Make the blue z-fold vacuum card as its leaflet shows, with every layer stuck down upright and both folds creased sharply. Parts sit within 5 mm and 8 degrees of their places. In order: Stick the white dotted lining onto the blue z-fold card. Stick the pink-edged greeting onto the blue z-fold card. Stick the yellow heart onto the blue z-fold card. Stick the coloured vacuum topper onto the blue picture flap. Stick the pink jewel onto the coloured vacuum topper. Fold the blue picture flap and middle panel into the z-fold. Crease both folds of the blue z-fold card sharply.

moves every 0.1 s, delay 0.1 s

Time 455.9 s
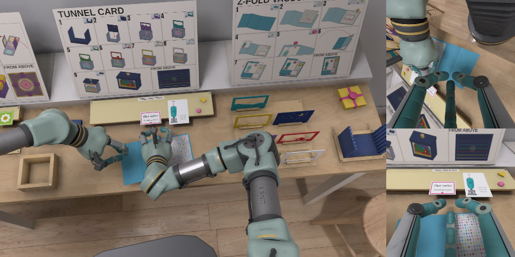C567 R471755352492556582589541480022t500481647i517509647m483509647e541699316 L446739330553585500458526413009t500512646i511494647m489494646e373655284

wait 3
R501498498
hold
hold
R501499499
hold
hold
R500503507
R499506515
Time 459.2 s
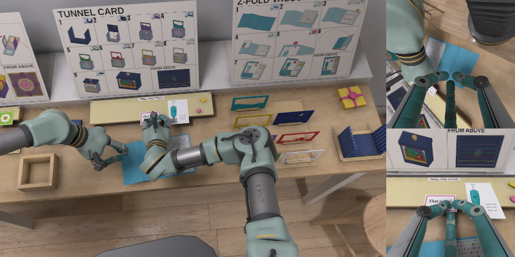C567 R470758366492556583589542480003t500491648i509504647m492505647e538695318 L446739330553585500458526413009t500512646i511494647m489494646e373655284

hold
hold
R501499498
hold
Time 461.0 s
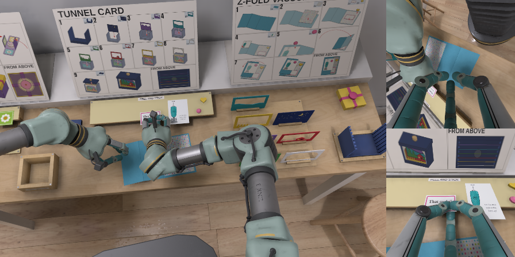C567 R470758366492556582589541480000t500492646i507502646m492505647e539695318 L446739330553585500458526413009t500512646i511494647m489494646e373655284

R497480498
R497471497m510494494
R500467493501498500500 L502499499
R511470481502493500500 L511503501500499500500
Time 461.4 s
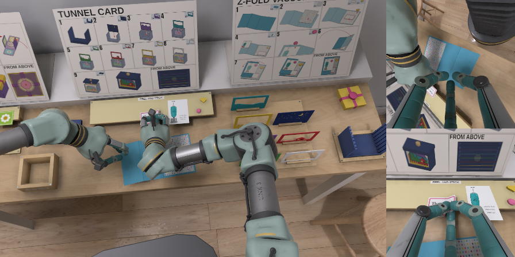C567 R469754366492557582589541480004t500493646i506502646m486508650e539693319 L446739330553585500458526413009t500512646i511494647m489494646e373655284

R524479466501487501500t500505497 L522507505500498500500
R537493456501483500500 L534514510500497500500
R542500453501481501500 L542518514500496500500
R544507452501481501500 L546521516500496500500
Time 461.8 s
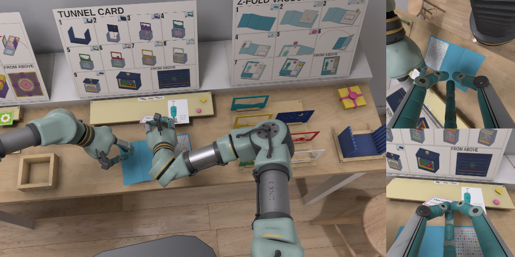C567 R475746357482555582591542492000t500493646i506504646m491502647e551689318 L451741332553585501459526412009t500512646i511494647m489494646e377657287

R543511451501482501500 L547522516501495500500e546517524
R540516452501484500500 L547521515501495500500
R536518455501487500500 L545520515501496500500
R529517464501490500500 L538517512500496500500
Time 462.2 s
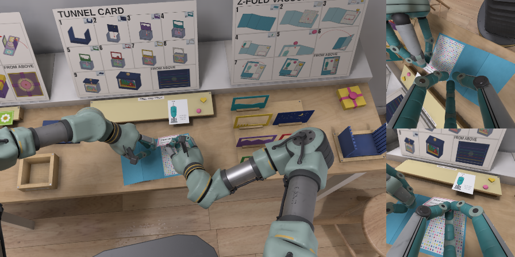C567 R491751339463554576590542513000t500493646i506504646m491502647e575688310 L469750339553585504464526410009t500512646i511494647m489494647e395664296

R521513473501493500500t500503498i495497497m508499496 L529513509
R512507485 L517507505501498500500
R505503492500498500500
Rt500504499
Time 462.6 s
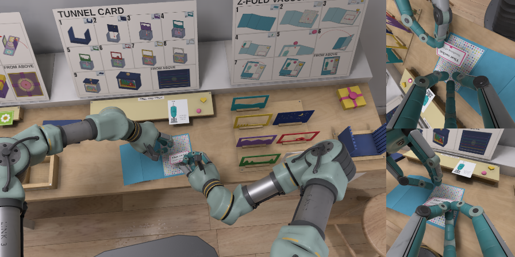C567 R498755331457553573588542521000t500493646i506504646m491502647e581690306 L479754342553585505467526409009t500512646i511494647m489494646e403667298

hold
hold
hold
hold
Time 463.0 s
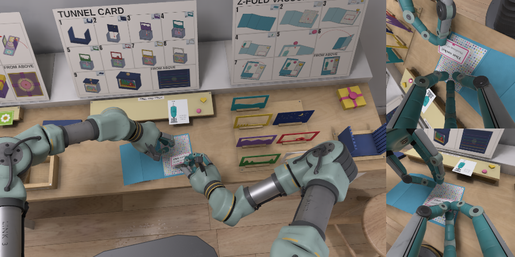C567 R498755330457553573588542521000t500493646i506504646m491503647e581689306 L479755342553585506467526409009t500512646i511494647m489494646e403667298

R499499499
R498499500 L499498498
hold
hold
L499498498
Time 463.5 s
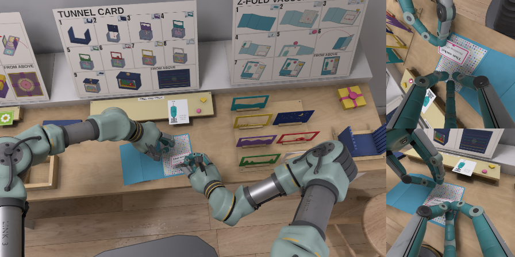C567 R498755331457553573588542521000t500493646i506504646m491503647e581690306 L479755342553585506467526409009t500512646i511494647m489494646e403667298

hold
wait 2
R500507497501497499500e502504499
R501515497501495499500e505509494
R501520497500495498500
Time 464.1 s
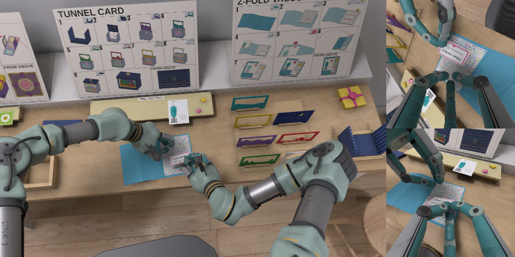C567 R498757330456553572588542523000t500493646i506504646m491503647e581690306 L479754342553585506467526409009t500512646i511494647m489494646e403667298

R501516498498497497500 L501499498
R499511498494498495500 L507503493
R498505498491499494500 L514508488
R498501499490500494500 L519511485
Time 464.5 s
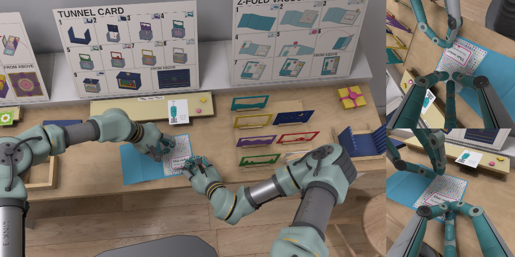C567 R498763330455557569589539525000t500493646i506504646m491503647e581692305 L480755341553585506467526409009t500512646i511494647m489494646e403667298

R499500498490500494500 L519511485e517504504
L513508489e513503503
hold
R500499499499500499500
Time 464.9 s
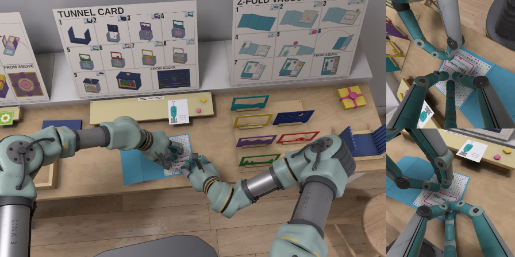C567 R498763330459567562591536521000t500493646i506504646m491503647e579687308 L486759337553585506467526409009t500512646i511494647m489494646e409668300

hold
hold
hold
R498499498
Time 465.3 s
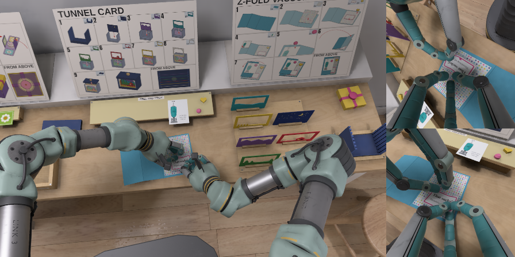C567 R498763330459567562591536521000t500493646i506504646m491503647e579687308 L486759337553585506467526409009t500512646i511494647m489494646e409667300

R496499497
hold
hold
hold
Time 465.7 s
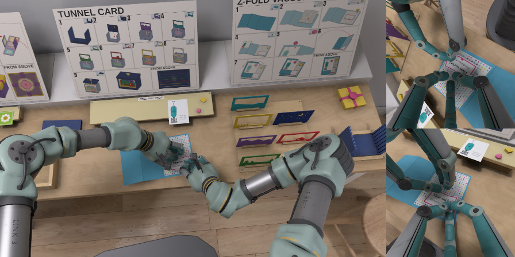C567 R497763329459567562591536521000t500493646i506504646m491503647e578687309 L486759337553585506467526409009t500512646i511494647m489494647e409667300

R499498499
hold
hold
R499498499500502500500 L500503498
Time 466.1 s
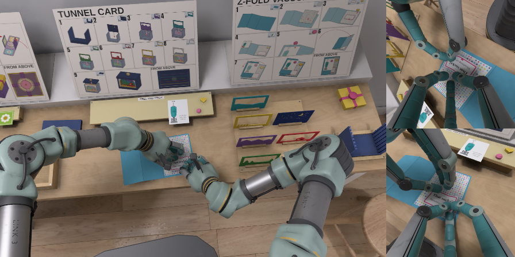C567 R497763329459567562591536521000t500493646i506504646m491503647e578687309 L486759337553585506467526409009t500512646i511494647m489494646e409667300

R499499498500503500500 L500508498
R499499498500503500500 L499512498
L499514499
L499514498
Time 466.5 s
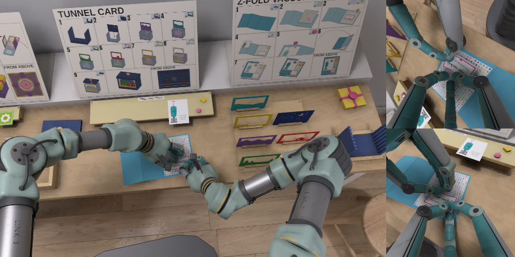C567 R497763329461567563591536518000t500493646i506504646m491503647e578688308 L486762337553585506467526409009t500512646i511494647m489494646e409670300

L499512498
L499508498
R499499499 Lt500503502
Lt500505503
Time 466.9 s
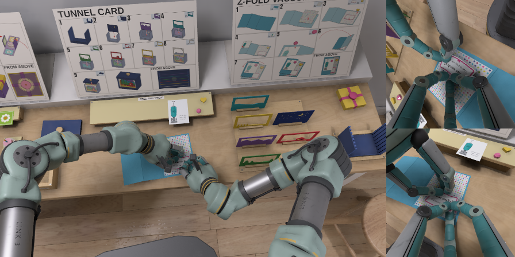C567 R497763329461567563592536518000t500493646i506504646m491503647e578688309 L486765337553584506467527409005t500508644i511494647m491493646e409673299

L499506499t500507503m497501501
Lt500508504m496501502
hold
R500498499t500502499i496497498m507498497 Lt500509505m495501502
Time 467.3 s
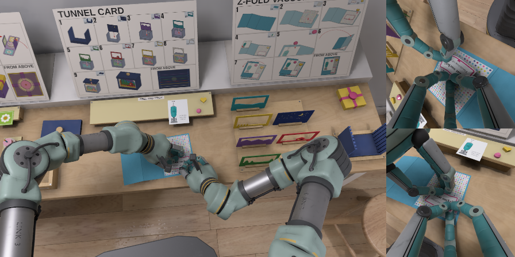C567 R497763329461567563592536518000t500493646i506504646m491503647e578688309 L486765337553584506467527409005t500508644i511494647m492494646e409673299

R500497499t500496499i501501499m501501498 Lt500510505
Rt500490500i507504500m495505499 Lt500511505m494501502
R500496500t500489500i509505500m493506499 L499507498t500511506
R500496499m493507500 Lt500512506m494500503
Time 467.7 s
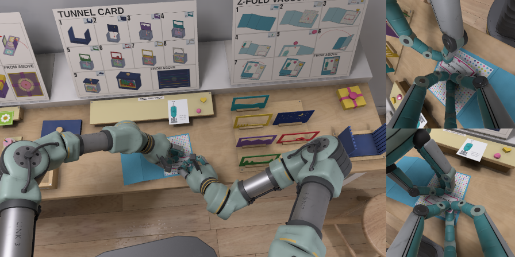C567 R497763329461567563592536518007t500487646i509505645m489504646e578688309 L486765337553584506468527409005t500509645i511494647m491495646e409673299

R500496499i505503501m494507501 Lt500513506m493500503
R501497498 Lm493499503
R501497498m497506500 Lt500514506
R501497498 Lt500515506m492499503
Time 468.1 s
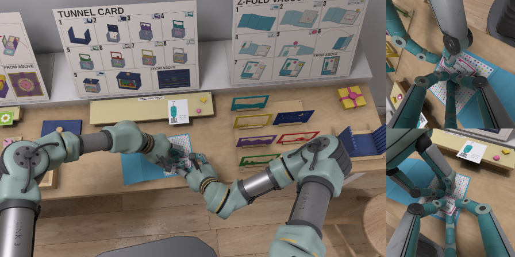C567 R497762329461567563592536518021t500482646i515509646m483508647e578688309 L486764337553584506468527409005t500509645i511494647m491495646e409673299

R501496499 Lm492498503
R504496496 Lt500516506
R508496492m501502500 Lt500517506
R513496487 Lm492497503
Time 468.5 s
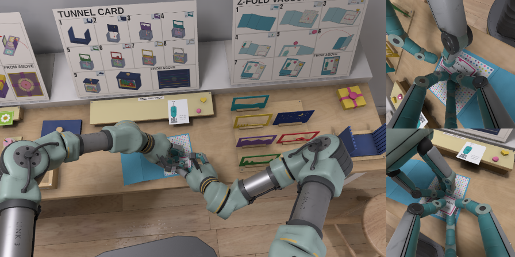C567 R497761329461567564591536518023t500481646i516509646m480511647e579687308 L486764337554584506468527409007t500511646i511494647m490495646e409673299

R516494483m503501499 Lt500516506m492497503
R516488486499502500500m502498500 Lt500517506
R514482492497506501500m502497500 Lm492496503
R511479503493511501500
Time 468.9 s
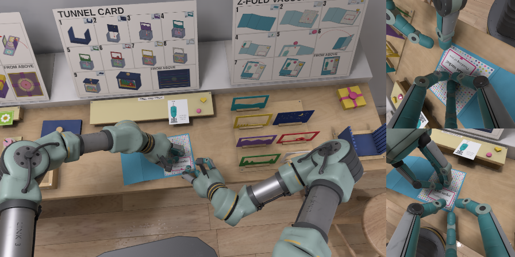C567 R503758324463568563592537515022t500481646i516509646m483511647e584686305 L486764337553584506468527409008t500511646i511494647m489495646e409673299

R506480513491515502500
R503482521489518502500
R501483524488519502500
R500484526487520502500
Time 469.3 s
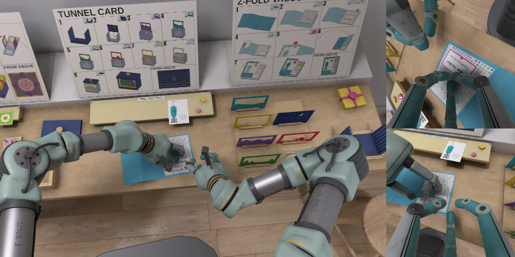C567 R505752330473574561592539493021t500481646i516509646m484510647e584680308 L486764337554584506468527409008t500511646i511494647m489494646e409673299

R500484526487520503500
R500484526487520503500 Lm493496503
R500484525488519503500
R500484525488519502500 L498504496
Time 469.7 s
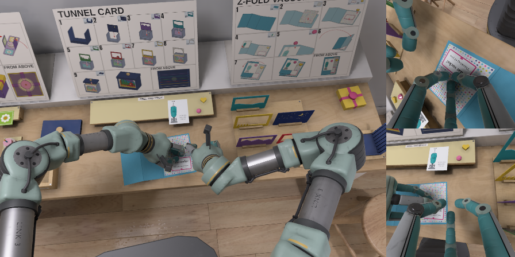C567 R506748337482581555587540469021t500481646i516509646m484510647e581674311 L486764337554584506468527409008t500511646i511494647m489494646e409673299

R500485526488519502500 L498496496
R500486527487520502500 L498490496t500516506
R500488528487520502500 L498486496
R500489528488520503500 L498487493t500507503m503502499
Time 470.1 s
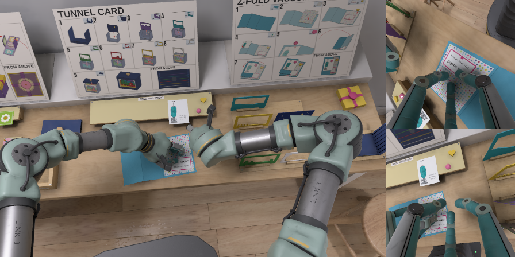C567 R506743348493589544574535442021t500481646i516509646m484509647e576665315 L486762337553585506467526409022t500524651i511494647m483490649e409670299

R501492529488520503500 L497489489t500499500m506503498
R501494530488519503500 L496494484t500489496
R501497532488519503500 L496500482t500487495m504502498e498491500
R501500534488519502500 L496505483
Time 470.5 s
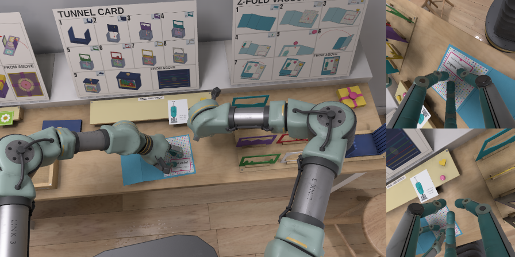C567 R507742357498594533559528424021t500481646i516509646m484509647e572662317 L485760334553585506467527409015t500520650i511494647m488493647e408667300

R501503535488520502500 L498510488t500495498
R501505536488520503500 L499513493
R501507537488520503500 L499514496
R502509537488519503500 L499511498
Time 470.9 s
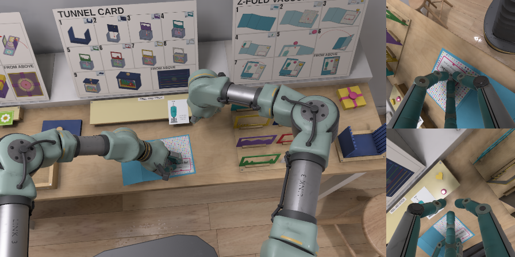C567 R508744370501599517536515408021t500481646i516509646m484509647e561663321 L485764330553585506467526409008t500512646i511494647m489494646e408667300

R502509537489519502500 L499508498
R503509535489518502500 L499508499
R502508531491515502500 L499507499t500504502m498501501
R502506523493512502500 Lt500506503m497501502
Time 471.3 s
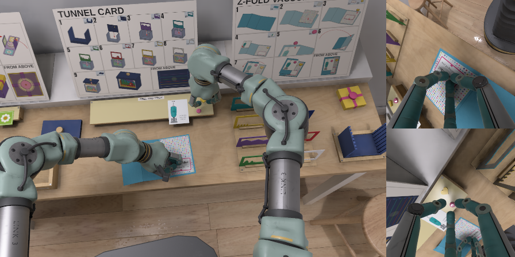C567 R508747381501600505518504402021t500481646i516509646m484509647e550667323 L485765330553584506467527409005t500508644i511494647m492493645e408668299

Lt500507504m496501502
L499502498t500508505m495501503
R501499500 L499495498t500509505m494501503
L500488498t500510505
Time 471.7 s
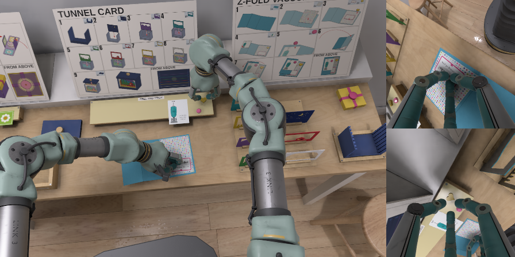C567 R509748386500600500510500400021t500481646i516509646m484509647e540671324 L485764330553585506467527409005t500509645i511494647m491494646e408668300

L500484498t500510504m494500502
L502484498m498499500
L506488499t500498499m501499499
L510493500t500495498m503499499
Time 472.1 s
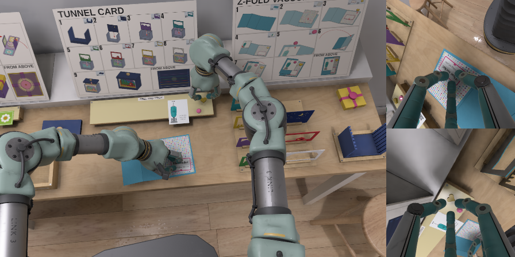C567 R509748386500600500510500400021t500481646i516509646m484509647e540671324 L485760330553585506467526409014t500518649i511494647m487494647e408663300

L513499501
L512505501t500497498
L508510500
L504513499
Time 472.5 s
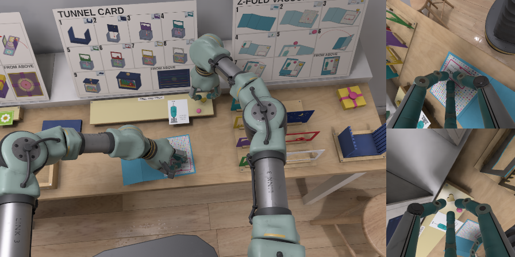C567 R509748386500600500510500400021t500481646i516509646m484509647e540671324 L489762331553585505467526409009t500513647i511494647m489494647e412665300

L501513499
L500512498
L499508498
L499508498t500502502
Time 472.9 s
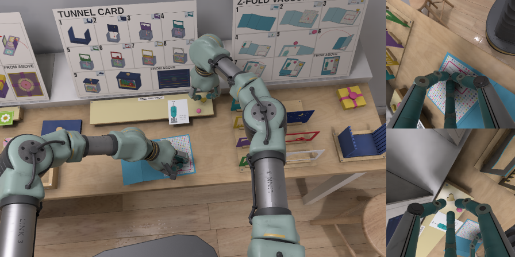C567 R509748386500600500510500400021t500481646i516509646m484509647e540671324 L490765331553585506467527409006t500510645i511494647m492493646e412669300

Lm497501501
Lt500505504
Lt500507504m495502501
Lt500508505m494502502
Lt500510505m493502502
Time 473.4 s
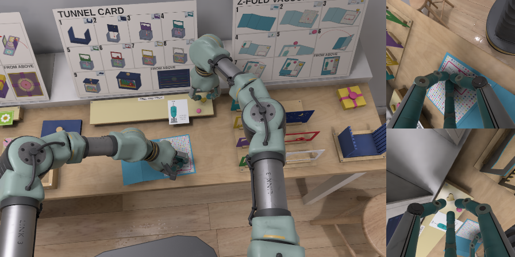C567 R509748386500600500510500400021t500481646i516509646m484509647e540671324 L490765331553584506467527409004t500508645i511494647m492493645e412669300

Lt500511505
Lt500512505m493502502
Lt500512505m492501503
Lt500513506
Lt500513506m491500503
Lt500514506
R500499498 Lt500515506m491500503
Lt500515506m491499504
R501499498 Lt500516506m490499504
Lt500516506m490498504
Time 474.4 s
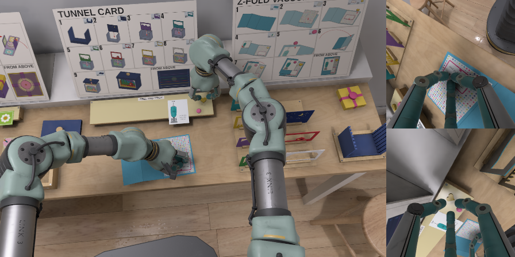C567 R509748386500600500510500400021t500481646i516509646m484509647e540671324 L490764332553584506468527409006t500510645i511494647m491495646e412669300

Lt500517506
Lm489497504
Lt500517506
R500500498t500496500i504502500m497502500 L499507496t500518506m489496504
R500506498t500493500i507504500m494503500 L499501496499501501500
R500515498m494503500 L499493496499502501500m489495505e499497500
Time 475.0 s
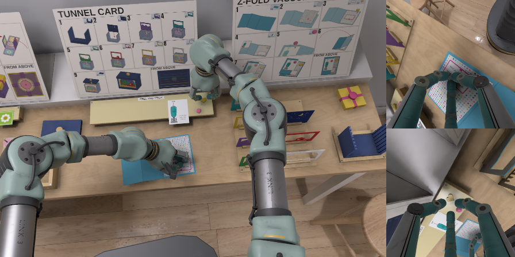C567 R509748386500600500510500400024t500480646i517510646m483510647e540672324 L490764332553584506468527409007t500511646i511494647m490496646e412669300

R500519498 L499488496t500517506e500492501
R499518497t500498500 L500486496t500512505
R499514497 L504487497t500505502m501500500
R499510496 L508490498t500492498m507502497
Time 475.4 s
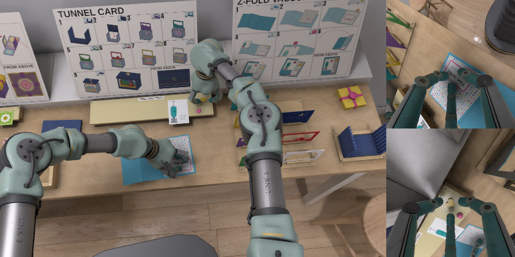C567 R509754386500600500510500400035t500475646i522513646m478513647e538675324 L490762331553585504466526410025t500527651i511494647m480491650e412666301

R500505497 L512496499t500486495m509503496
L513502500t500487495m507502497
L511508499t500492497
L507512499
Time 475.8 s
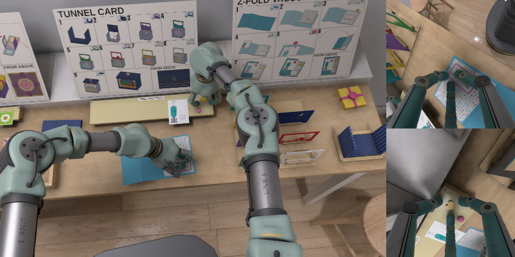C567 R509757386500600500510500400036t500474646i522513646m478513646e537677323 L494760331553585504466526410011t500515647i511494647m488493647e416666301

Rm499501500 L503514499
L500513499
L499510499
Ri501500501 L499508498
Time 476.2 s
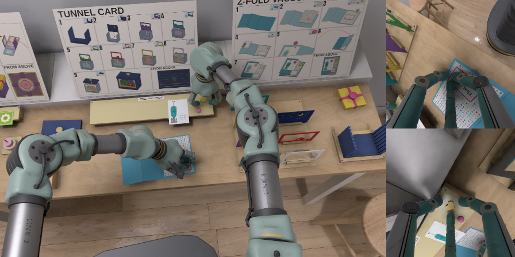C567 R509757386500600500510500400036t500474646i522513646m478513646e537677323 L495764332553585504466526410008t500511646i511494647m489494647e417669301

L499508499
Lt500505502m497501501
Rm500501501 Lt500506503
L499505499t500507504m495501502
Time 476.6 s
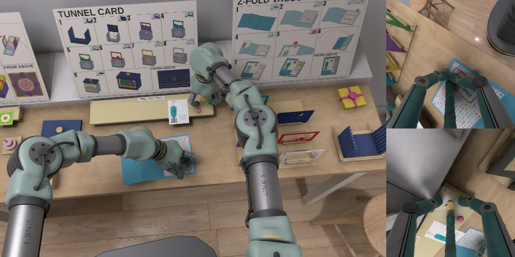C567 R509757385500600500510500400036t500474646i522512646m477513646e537677323 L495765332553585505466526410005t500508644i511494647m492493645e417671301

L499495498t500508504
Ri501501501 L497483498t500509505m494501503
Ri501501501 L489470498501503502500t500509504m494501502
Rm499500501 L478460499501507503500t500503501m499500500
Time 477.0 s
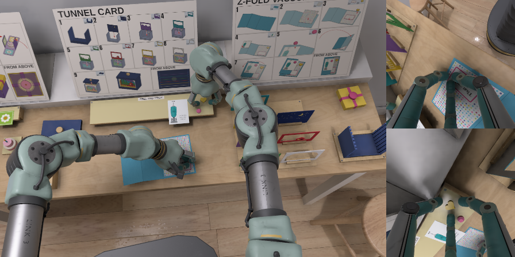C567 R509757386500600500510500400036t500474646i522513647m478514647e537677323 L495763332553585504466526410010t500513647i511494647m489494647e417669301

L461460499501512505500t500497499m502499499e468475496
Rm499499500 L448465499501515507500t500496498
L440470499501518508500
Ri502500501 L438472499501519509500e457493487
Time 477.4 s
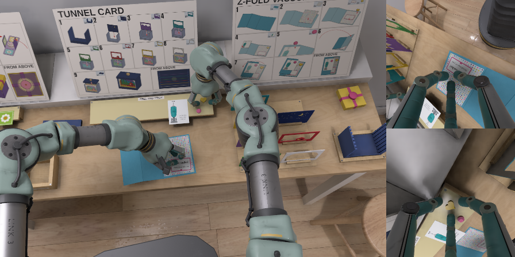C567 R509757386500600500510500400036t500474646i522513647m478514647e537677323 L484751332548588500455525414011t500514648i511494647m488494647e407659300

L438474499500519509500
L440475499500518509500
Rm499499500 L450479499500515508500
L463484499501511506500
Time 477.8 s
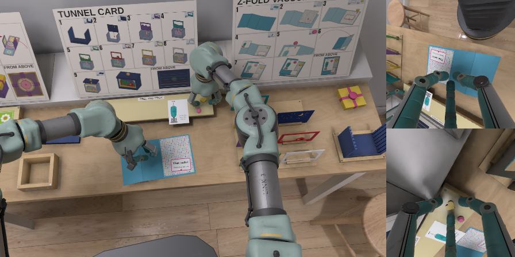C567 R509757386500600500510500400036t500474646i522513647m478513647e537677323 L460742331537592491433520428010t500513647i511494647m489493647e391654294

L479490499500507504500
L490495499
hold
L499499500500500500500
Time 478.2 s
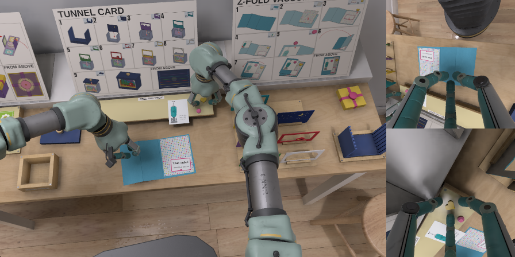C567 R509757386500600500510500400036t500474646i522513647m477513646e537677323 L453739331532594488427517434010t500513647i511494647m489493647e389652293

hold
hold
Rt500504500i496497500m504498500
hold
Rt500504500m504498500
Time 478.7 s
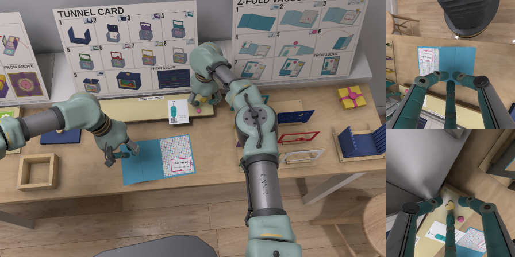C567 R509757386500600500510500400035t500474646i522513647m477512647e537677323 L453739331532594488427517434010t500513647i511494647m489493647e389652293

Rt500504500i495497500m505498500
Rt500504500i496497500m504498500
Rt500504500i496497500m504498500
Rt500504500i496497500m504498500
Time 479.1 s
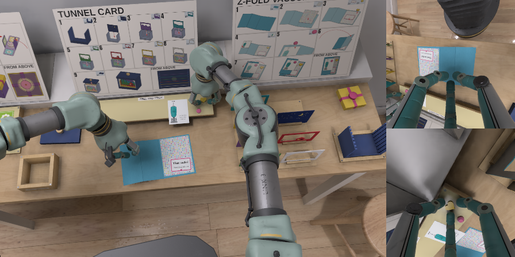C567 R509757386500600500510500400023t500481646i517510647m483510647e537677323 L453739331532594488427517434010t500513647i511494647m489493647e389652293

Rt500504500i496498500m504498500
Rt500504500i496498500m504498500
Rt500504500i496498500m504498500
Rt500504500i496498500m504498500
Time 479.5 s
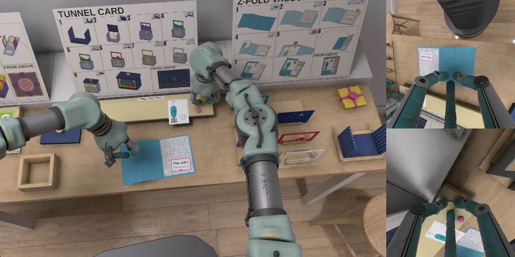C567 R509757386500600500510500400014t500485646i513508646m487508646e537677323 L453739331532594488427517434010t500513647i511494647m489493647e389652293

Rt500499500i496498500m504497500
Rt500501499i498499499m502499499
Rt500505497i493496496m506496496
Rm506496496
hold
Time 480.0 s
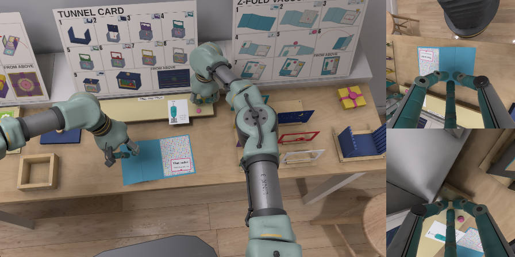C567 R509757386500600500510500400009t500487646i511506646m489506646e537677323 L453739331532594488427517434010t500513647i511494647m489493647e389652293

hold
R500494497
R500488497
R500481497
R500477495t500503499i496498498m504498498
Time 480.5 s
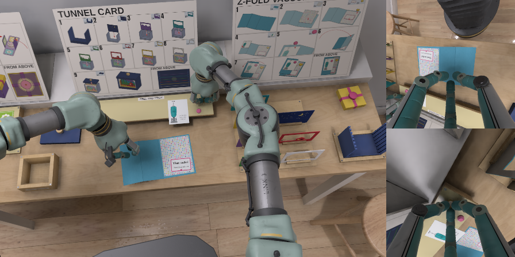C567 R509756386500600500510500400003t500490645i508505645m492505644e538676323 L453739331532594488427517434010t500513647i511494647m489493647e389652293

R495476485500499500500t500503499i496498498m504498498e514480502 L500498498
R490479472500498500500t500498503i502501503m498501503
R483485456500497500500t500500503i500500503m500501503
R478492444500497500500t500501502m501500502
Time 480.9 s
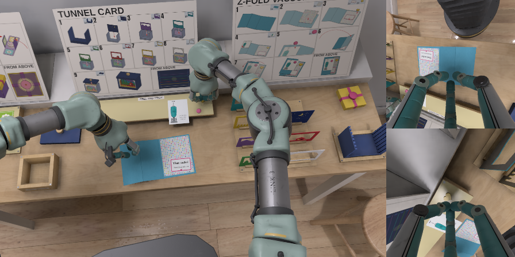C567 R507748381500600500511500401002t500490646i508504645m492504645e547668324 L453739331532594488427517434010t500513647i511494647m489493647e389652293

R474497437500496500500t500505500i497498500m503498500
R474499438499496500500t500503499i499499499m501499499
R482499456t500506497i493496496m507496496
Rt500504498i494497497m505497497
